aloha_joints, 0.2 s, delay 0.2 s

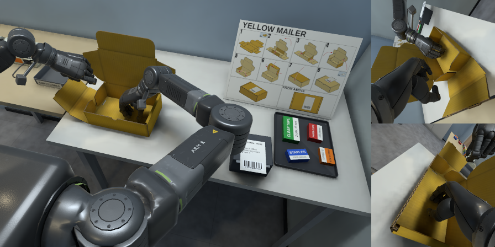R joints 81 29 -91 83 104 -53 -44, 498 -33 18, -1 -1 -100, 3 100 -1, 22, tips 15 28 124, 21 65 125, 4 66 125, -13 66 122, -28 68 109. L joints 59 44 -47 102 80 -68 -56, 529 142 118, 45 -2 -89, 4 100 0, 19, tips 16 -23 107, 17 -71 108, 6 -43 74, -10 -41 65, -21 -39 59. Torso joints 253. Base. Camera -53 -335 712, 63 12 -77, 22 -97 3
[1.035, 0.762, -0.821, 1.787, 1.400, -1.179, -0.981, 0.20, 0.016, -0.023, 0.107, 0.017, -0.071, 0.108, 0.006, -0.043, 0.074, -0.010, -0.041, 0.065, -0.021, -0.039, 0.059, 1.416, 0.515, -1.585, 1.447, 1.815, -0.922, -0.763, 0.23, 0.015, 0.028, 0.124, 0.021, 0.065, 0.125, 0.004, 0.066, 0.125, -0.013, 0.066, 0.122, -0.028, 0.068, 0.109, 0.253, 0.000, 0.000, 0.000]

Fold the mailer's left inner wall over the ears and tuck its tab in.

[1.180, 0.714, -0.817, 1.569, 1.613, -1.450, -0.968, 0.29, 0.016, -0.016, 0.107, 0.016, -0.077, 0.108, 0.006, -0.043, 0.074, -0.010, -0.041, 0.065, -0.021, -0.039, 0.059, 1.416, 0.515, -1.587, 1.448, 1.813, -0.921, -0.761, 0.24, 0.015, 0.028, 0.124, 0.021, 0.066, 0.126, 0.005, 0.066, 0.125, -0.013, 0.067, 0.122, -0.028, 0.068, 0.109, 0.253, 0.000, 0.000, 0.000]
